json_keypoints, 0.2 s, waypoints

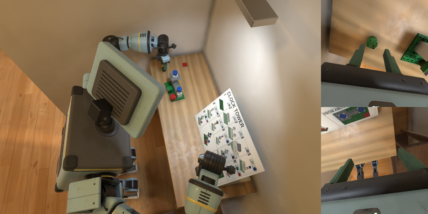R 500 -209 204, 0 0 -100, 0 -100 0, 110. L 428 564 56, 1 -1 -100, 24 -97 1, 46. Base. Camera 315 -363 1116, 4 49 -87, 99 -13 -3
{"right": {"points": [499.6, -209.9, 323.7, 499.5, -144.4, 203.9, 499.6, -274.4, 203.4]}, "left": {"points": [426.7, 564.9, 175.8, 435.5, 532.0, 56.0, 419.9, 596.5, 55.5]}, "base": [0.0, 0.0, 0.000]}

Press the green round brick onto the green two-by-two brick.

{"right": {"points": [499.6, -209.6, 323.5, 499.6, -144.6, 203.6, 499.6, -274.6, 203.5]}, "left": {"points": [429.0, 572.2, 166.8, 438.0, 540.0, 46.8, 422.5, 604.5, 46.7]}, "base": [-0.3, 0.5, 0.000]}
